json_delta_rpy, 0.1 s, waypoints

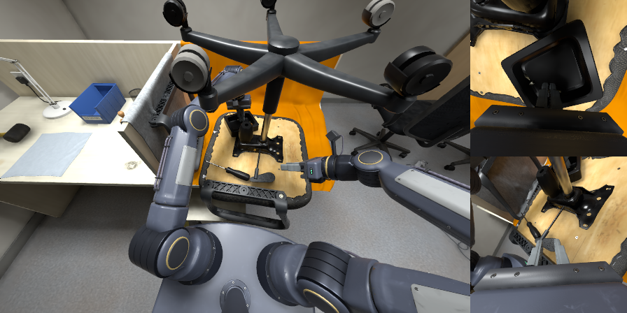R 351 -123 193, 32 70 -64, 59 -68 -44, 23. L 670 71 104, -2 -19 -98, 1 98 -19, 4. Base. Head 9 54. Camera 44 10 649, 57 9 -81, 15 -99 0

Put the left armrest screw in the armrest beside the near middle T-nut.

{"right": {"position": {"x": -0.1, "y": 0.2, "z": 0.0}, "rotation": {"roll": -0.4, "pitch": -0.3, "yaw": 0.1}}, "left": {"position": {"x": -0.6, "y": -1.1, "z": -1.7}, "rotation": {"roll": 1.8, "pitch": 1.2, "yaw": 12.4}, "grip": 0.01}, "base": {"forward": 0.1, "left": 0.0, "turn_left": 0.0}, "head": {"pan": -0.1, "tilt": 0.0}}
